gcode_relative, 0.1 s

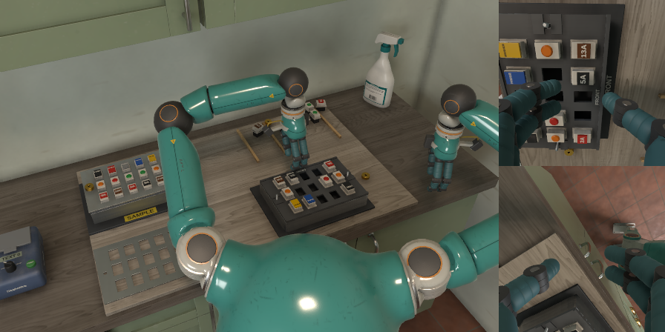R 389 -308 1061, 0 0 -100, -100 -1 0, 45, tips 0 -31 145, 12 30 146, -12 31 147. L 444 51 1060, 0 -2 -100, 89 45 -1, 41, tips 0 29 146, 12 -28 147, -12 -29 146. Base. Camera -520 34 1880, 74 10 -66, 11 -99 -3

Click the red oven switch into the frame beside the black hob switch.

T1 G91 G1 X0.0 Y0.0 Z0.0 A0.0 B0.0 C0.0 S45.0
T2 G91 G1 X0.0 Y0.0 Z0.0 A0.0 B0.0 C0.0 S40.7
M100 (base) 0.1 -1.5 0.4
